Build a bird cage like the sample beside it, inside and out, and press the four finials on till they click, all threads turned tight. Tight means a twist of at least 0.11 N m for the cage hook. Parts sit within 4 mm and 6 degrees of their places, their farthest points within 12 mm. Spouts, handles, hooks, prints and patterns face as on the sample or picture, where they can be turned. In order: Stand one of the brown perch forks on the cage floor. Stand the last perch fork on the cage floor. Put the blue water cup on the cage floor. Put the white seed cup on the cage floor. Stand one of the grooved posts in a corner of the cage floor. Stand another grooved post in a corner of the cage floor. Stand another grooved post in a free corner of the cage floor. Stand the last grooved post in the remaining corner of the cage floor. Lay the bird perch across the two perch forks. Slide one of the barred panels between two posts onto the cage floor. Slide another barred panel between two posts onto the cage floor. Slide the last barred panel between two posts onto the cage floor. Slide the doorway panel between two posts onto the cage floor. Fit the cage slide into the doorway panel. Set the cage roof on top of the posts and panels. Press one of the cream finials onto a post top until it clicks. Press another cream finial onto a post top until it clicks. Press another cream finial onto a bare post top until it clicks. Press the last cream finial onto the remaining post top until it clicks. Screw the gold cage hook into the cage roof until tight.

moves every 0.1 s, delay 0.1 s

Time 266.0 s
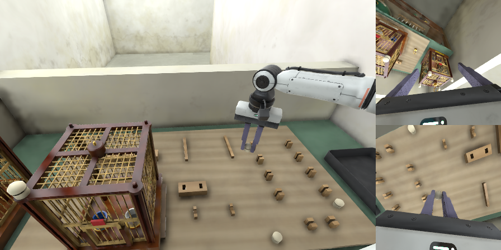C537 R556610368500600501408500540022e608535314 L388539253464587535430500429128e379524178 E475537

R494495500
hold
R500500500
hold
hold
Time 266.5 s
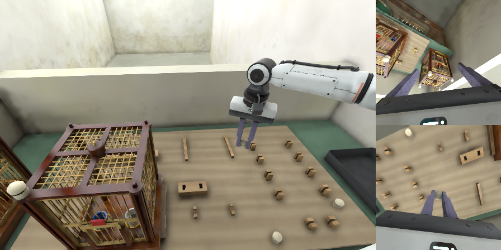C537 R552607368500600501408500540022e606534315 L388539253464587535430500429128e378524178 E475537

B500500508
B500500523
R499500500500499500500 B500500538
R498500500 L499500499 B500500551
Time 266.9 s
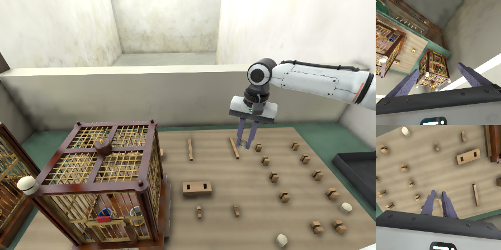C537 R552607368500600501408500540022e608534314 L388539253464587535430500429128e378524180 E475537

L499500499 B500500560
R499500500 L500500499 B500500566
L500500499 B500500568
B500500565
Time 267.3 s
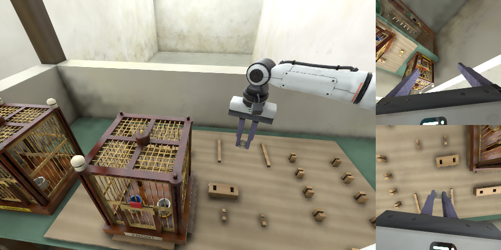C537 R552607368500600500408500539022e609534313 L388539253464587535430500429128e378525181 E475537

B500500558
B500500548
B500500536
R501500500 L500500501 B500500521
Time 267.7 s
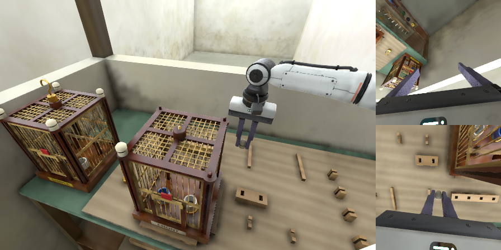C537 R552607368500600500408500539022e607534314 L388539253464587535430500429128e378525180 E475537

hold
R502500500 L501500501
L501500501
hold
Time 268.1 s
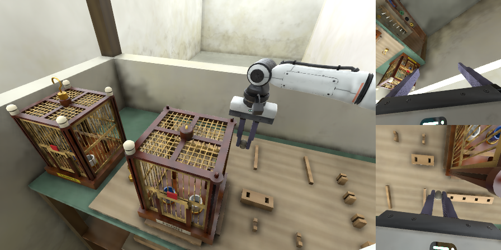C537 R553607368500600501408500539022e606534315 L388539253464587535430500429128e378524178 E475537

hold
hold
hold
R495493502
R488485504
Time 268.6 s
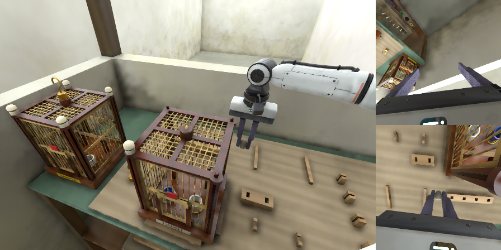C537 R552607368500600501408500539022e606534315 L388539253464587535430500429128e378524178 E475537

R481476507
R475469510500499500500
R470465511
R467463510500499500500
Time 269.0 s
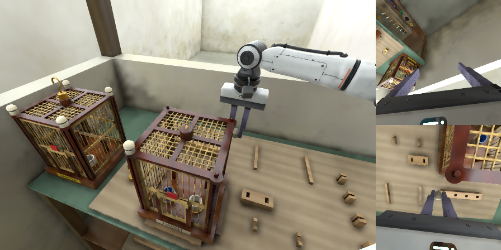C537 R543595371500600500408500539022e600531319 L388539253464587535430500429128e378524178 E475537

R465463509
R464463507500499500500e464479511
R463464504500498500500
R462464502
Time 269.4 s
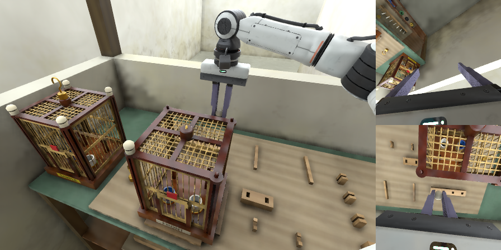C537 R527578375500600500407500537022e585524325 L388539253464587535430500429128e378524178 E475537

R460467501501499500500
R458470500
R456476497500499500500
R454482495500498500500
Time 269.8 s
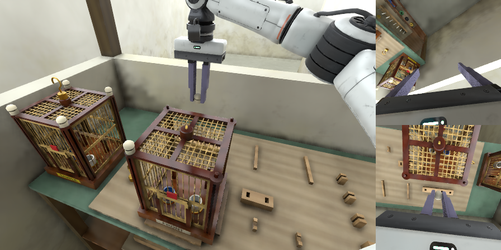C537 R509564375500600500407500536022e566516327 L388539253464587535430500429128e378524178 E475537

R456492494
R461501494
R473507496
R484507497500499500500
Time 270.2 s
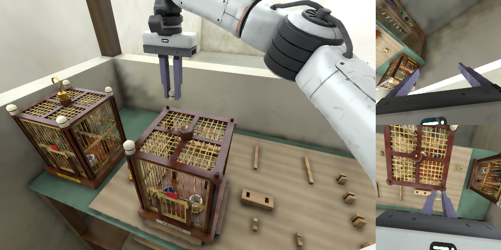C537 R490561372500600500406500534022e547514326 L388539253464587535430500429128e379524178 E475537

R493504499
hold
hold
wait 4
R500506500e504499500
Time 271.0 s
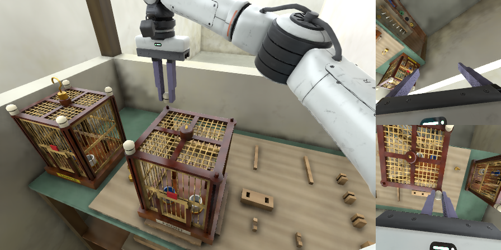C537 R488563372500600500406500533022e543515325 L388539253464587535430500429128e378524178 E475537

R500511500
R500510500500501501500
R500510501
R500511500
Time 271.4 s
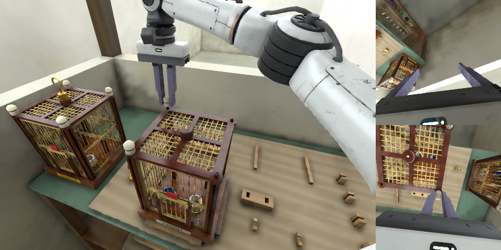C537 R488566372500600500406500534022e545516326 L388539253464587535430500429128e379524178 E475537

R500512500
R500512500
R501516500
R501516501
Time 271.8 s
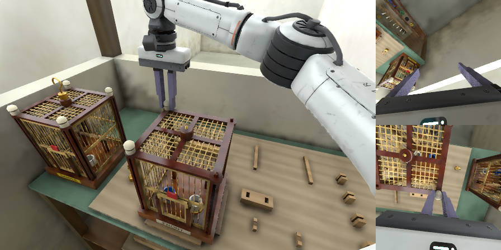C536 R487569372499600501406499534022e546518327 L388539253464587535430500429128e378525179 E475537

hold
hold
R500512501
R501508501
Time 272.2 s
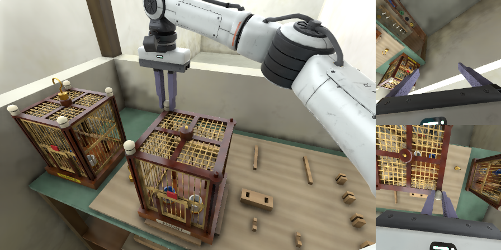C536 R487569372499600501406498534022e547518327 L388540253464587535430500429128e378525179 E475537

R501504501
R501501501499500499516
hold
hold
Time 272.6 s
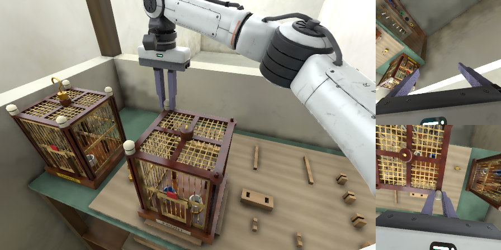C537 R488569372499600500406499534022e546518326 L388539253464587535430500429128e378524178 E475537

hold
hold
hold
hold
hold
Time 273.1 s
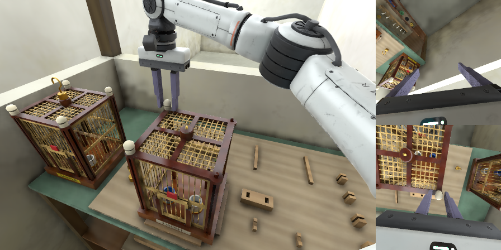C537 R488569372500600500406500534038e546518326 L388539253464587535430500429128e378524178 E475537

R500492500
R501484499500499500506
R505477494
R510475488
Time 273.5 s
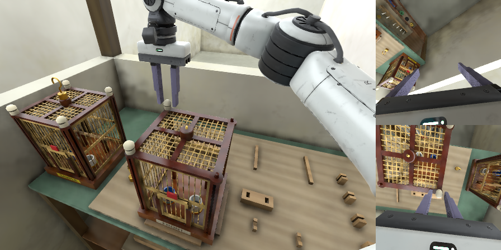C537 R488565371500600500406500534038e545516326 L388539253464587535430500429128e379524178 E475537

R516480483e525488500
R519488481
R516495484
R511499489
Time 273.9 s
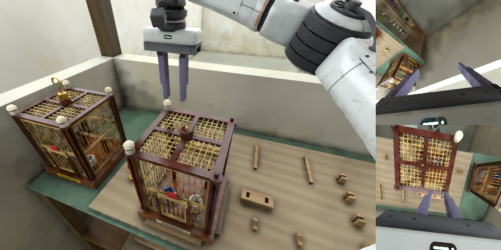C537 R495557364500600501406499534039e555512326 L388539253464587535430500429128e378524178 E475537

hold
R501500499
hold
hold
hold
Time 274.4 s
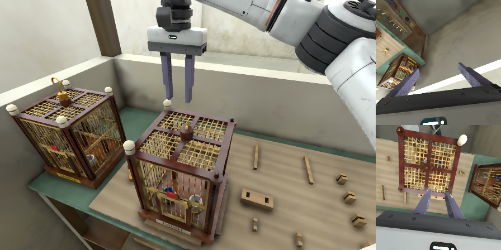C537 R497557362500600500406500534044e560512326 L388539253464587535430500429128e378524178 E475537

hold
B500500497
B500500489
B500500477
R501501500 L501500501 B500500464
